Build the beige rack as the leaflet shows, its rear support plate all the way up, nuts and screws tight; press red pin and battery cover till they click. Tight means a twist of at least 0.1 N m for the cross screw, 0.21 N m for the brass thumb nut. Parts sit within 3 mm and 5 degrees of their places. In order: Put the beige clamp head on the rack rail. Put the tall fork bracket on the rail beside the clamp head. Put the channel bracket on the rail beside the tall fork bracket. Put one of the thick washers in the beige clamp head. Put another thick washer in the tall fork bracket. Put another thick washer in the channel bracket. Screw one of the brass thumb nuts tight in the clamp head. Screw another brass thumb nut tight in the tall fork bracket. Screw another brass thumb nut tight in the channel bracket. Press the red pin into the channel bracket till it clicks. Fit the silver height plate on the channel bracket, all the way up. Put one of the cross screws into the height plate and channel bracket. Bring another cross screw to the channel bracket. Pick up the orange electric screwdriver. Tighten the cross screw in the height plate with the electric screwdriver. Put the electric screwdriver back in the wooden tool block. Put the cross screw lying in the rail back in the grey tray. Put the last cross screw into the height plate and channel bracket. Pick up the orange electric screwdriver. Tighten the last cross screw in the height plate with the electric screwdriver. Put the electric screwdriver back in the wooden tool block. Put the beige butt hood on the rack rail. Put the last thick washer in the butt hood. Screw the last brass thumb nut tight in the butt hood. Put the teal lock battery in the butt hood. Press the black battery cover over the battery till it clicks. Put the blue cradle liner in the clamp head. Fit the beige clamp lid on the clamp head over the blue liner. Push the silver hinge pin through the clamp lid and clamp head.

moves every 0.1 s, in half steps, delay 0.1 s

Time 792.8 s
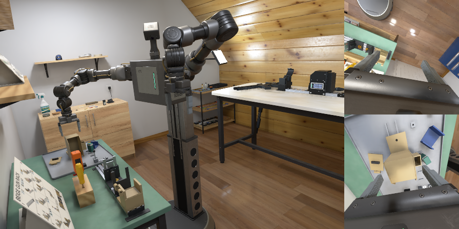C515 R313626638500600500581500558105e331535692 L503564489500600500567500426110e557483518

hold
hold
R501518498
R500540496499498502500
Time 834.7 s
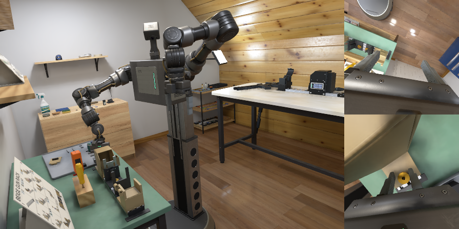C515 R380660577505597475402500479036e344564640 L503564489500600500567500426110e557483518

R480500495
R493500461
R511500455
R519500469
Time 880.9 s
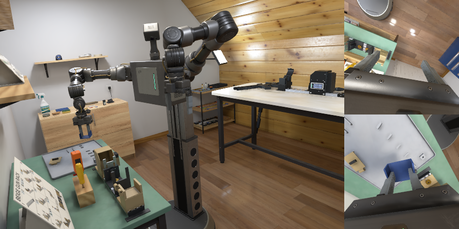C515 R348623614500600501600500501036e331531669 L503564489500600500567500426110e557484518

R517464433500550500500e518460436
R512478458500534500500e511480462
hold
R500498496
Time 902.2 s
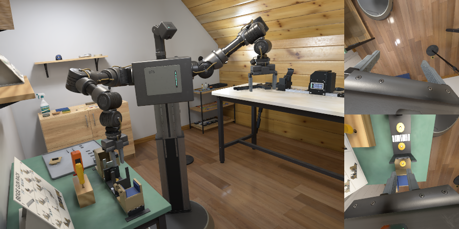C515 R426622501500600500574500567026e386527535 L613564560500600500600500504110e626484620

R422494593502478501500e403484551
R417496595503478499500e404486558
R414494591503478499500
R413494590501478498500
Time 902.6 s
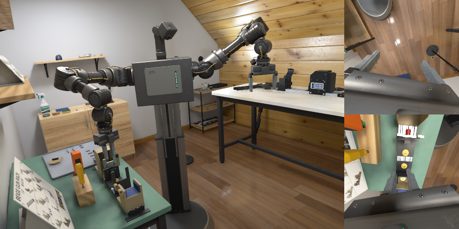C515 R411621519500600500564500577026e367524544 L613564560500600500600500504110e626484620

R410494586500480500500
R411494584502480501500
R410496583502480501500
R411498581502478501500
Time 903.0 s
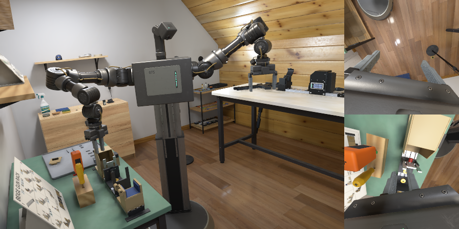C515 R394620535500600500552500585026e349524559 L613564560500600500600500504110e626484620

R406498581500478500500e422510614
R406500578500478500500
R404500577500480500500
R405502576502480501500
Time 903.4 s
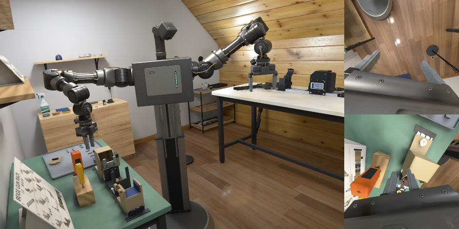C515 R376619551500600500539500592026e333526581 L613564560500600500600500504110e626484620

R406510574502480501500
R408522570500480500500
R406534569500480500500
R406538569500480500500e487542621
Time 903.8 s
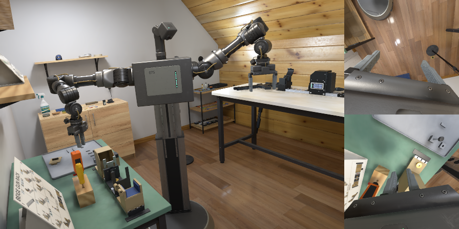C515 R358622565501600500526500596026e324536607 L613564560500600500600500504110e626484620

R407540568501480503500e496518607
R406540569501480503500e501496599
R406540569501478503500e504486589
R407538568499480502500e506478574
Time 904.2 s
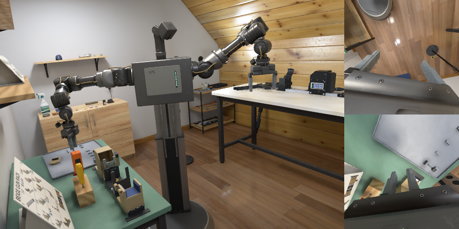C515 R340630578501600501513499599026e323541629 L613564560500600500600500504110e626484620

R406538567499480502500e511484567
R405538568499480502500
R407538568499480502500
R409540569500480500500
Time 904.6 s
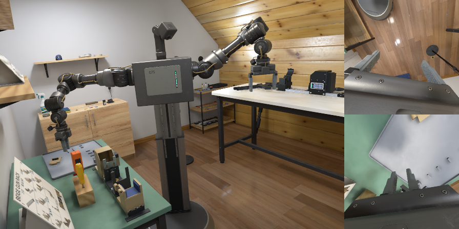C515 R322637591500600500500500600026e324538643 L613564560500600500600500504110e626484620

R411540570500480500500
R410540572500478500500e505502519 Le500500500
R409540573499480502500
R411538573499480502500
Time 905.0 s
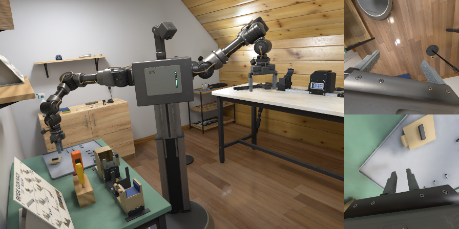C515 R305645605501600501486500599026e325537648 L613564560500600500600500504110e626484620

R414538572499480502500
R424534564499482502500
R437528553499486502500
R454520540500490500500
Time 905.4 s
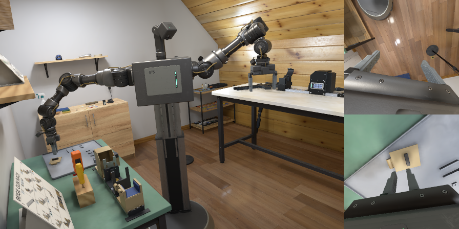C515 R289652618500600500474500597026e325539646 L613564560500600500600500504110e626484620

R475510522500494500500
R490504508
hold
hold
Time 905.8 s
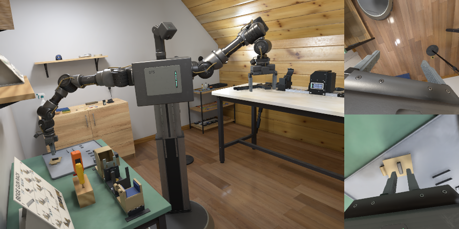C515 R284654622501600500470500595026e324540643 L613564560500600500600500504110e626484620

hold
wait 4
R504514498
R504526493501500503500
R503530490
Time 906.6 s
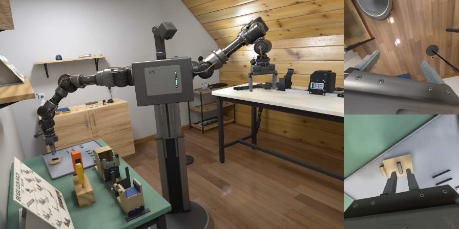C515 R285655622500600500470500596026e324540643 L613564560500600500600500504110e626484620

R501524494e496500472
R492516498499500502500e491486450
R497518501e489480430
R504522500500500500500e490494431
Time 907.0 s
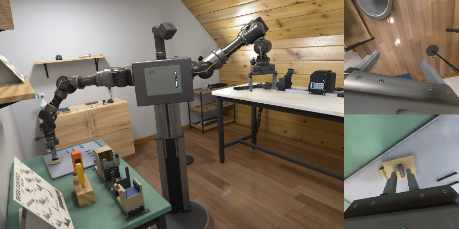C515 R284660621499600500470500596026e323541637 L613564560500600500600500504110e626484620

R511528502e497508447
R505520499
hold
hold
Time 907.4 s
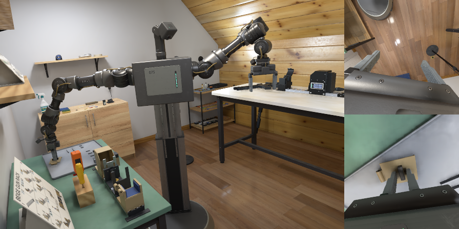C515 R285664621499600500470500595026e322541626 L613564560500600500600500504110e626484620

R499500502500500500500
hold
hold
hold
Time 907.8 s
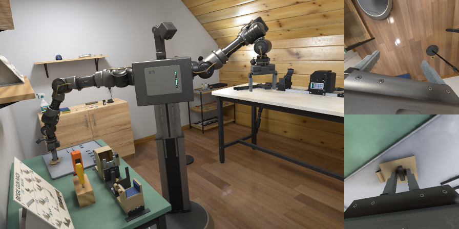C515 R285665621499600500470500596026e322541625 L613564560500600500600500504110e626484620

R500500500500500500474
hold
hold
hold
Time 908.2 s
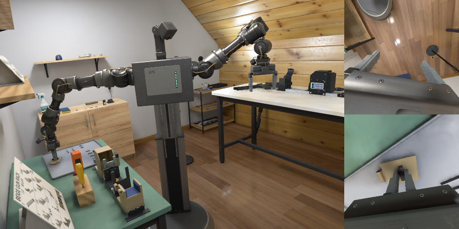C515 R285665621499600500470500596012e322541625 L613564560500600500600500504110e626484620

R500496500
R500478500
R503456495
R513432482e503450553 Le500500500
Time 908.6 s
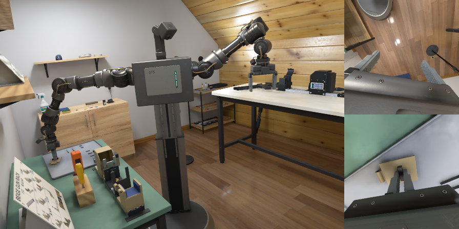C515 R285664621499600500470500596012e322540627 L613564560500600500600500504110e626484620

R528418461
R547424435500502500500
R564440415
R575454407501502498500
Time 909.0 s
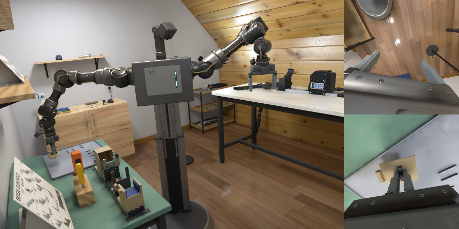C515 R290650615499600500471500596012e323530637 L613564560500600500600500504110e626484620

R578456410499502497500
R582458414
R588458420498502499500
R593456423500502500500
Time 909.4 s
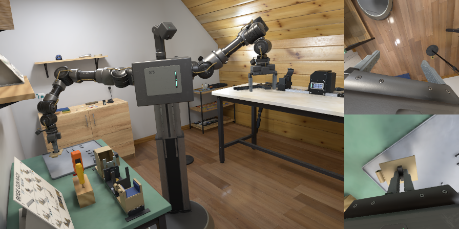C515 R304641597499600500472500596012e324527637 L613564560500600500600500504110e626484620

R596456427
R597456433501502498500e496516472
R601456435e496522465
R601456437e495526457
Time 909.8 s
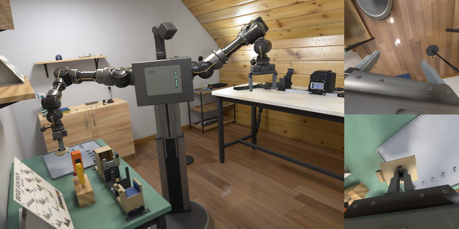C515 R323633583499600500473500596012e323529633 L613564560500600500600500504110e626484620

R602456440500502500500
R604458444
R599460448500502500500
R568472464
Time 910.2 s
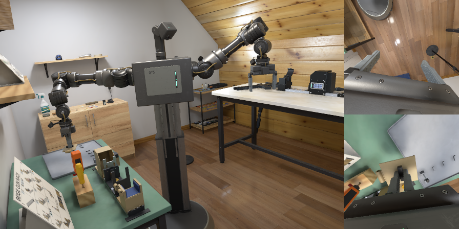C515 R339625573499600500475500597012e322534624 L613564560500600500600500504110e626484620

R539484479
R517494492
R515496495
R515496495
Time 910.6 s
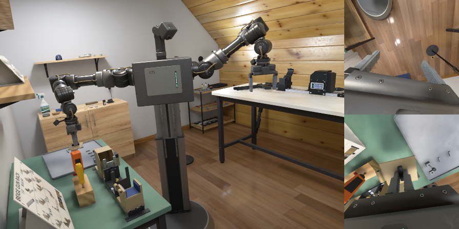C515 R352621566499600500475499597012e323537616 L613564560500600500600500504110e626484620

R516494493500502500500
R517494492
R520494491
R519496493499500497500
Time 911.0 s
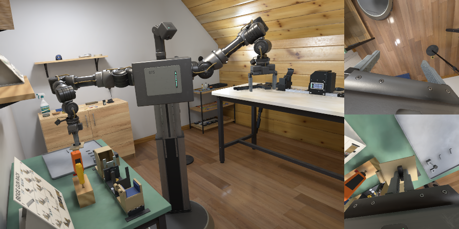C515 R355620565499600500476500597012e323538613 L613564560500600500600500504110e626484620

R516494493e503502488
R513494494500500500500e501500487
R514492492e504488479 Le502498501
R515494490e504484479 Le499500502
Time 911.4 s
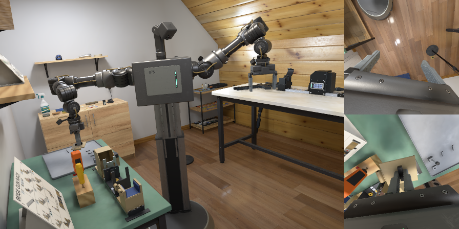C515 R358619564500600500476500597012e323538610 L613564560500600500600500504110e626484620

R522490487
R553486474
R587484457500502500500e530462392
R610490445e547454360
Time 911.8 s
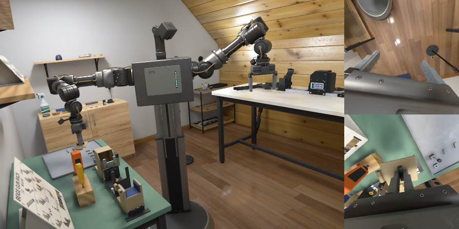C515 R361618562499600500476500597012e324536604 L613564560500600500600500504110e626484620

R616494440500502500500e558458358
R616496440500502500500e574456360
R612500442e583462368
R605498442498502499500e584470385
